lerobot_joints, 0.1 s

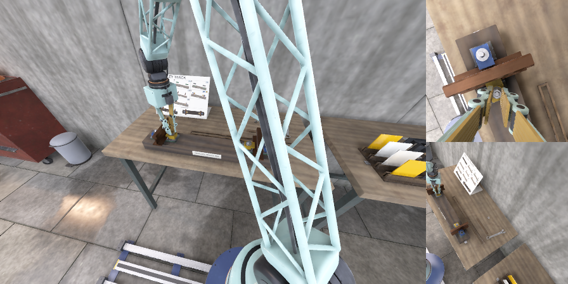R joints -15 28 103 0 49 165, 734 188 129, 0 0 -100, 50 -86 0, 18. Torso joints 10. Base. Head -20 42. Camera 59 182 597, 70 -25 -66, -34 -94 0
{"j1.pos": -15.0, "j2.pos": 27.9, "j3.pos": 103.1, "j4.pos": -0.2, "j5.pos": 48.9, "j6.pos": 164.8, "grip.pos": 10, "t1.pos": 10.4, "forward.pos": 0.0, "left.pos": 0.0, "turn_left.pos": 0.0, "pan.pos": -19.7, "tilt.pos": 41.7}

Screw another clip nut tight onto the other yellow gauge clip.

{"j1.pos": -15.0, "j2.pos": 27.9, "j3.pos": 103.1, "j4.pos": -0.2, "j5.pos": 48.9, "j6.pos": 168.3, "grip.pos": 19, "t1.pos": 10.4, "forward.pos": -0.1, "left.pos": -0.2, "turn_left.pos": 0.0, "pan.pos": -19.7, "tilt.pos": 41.7}
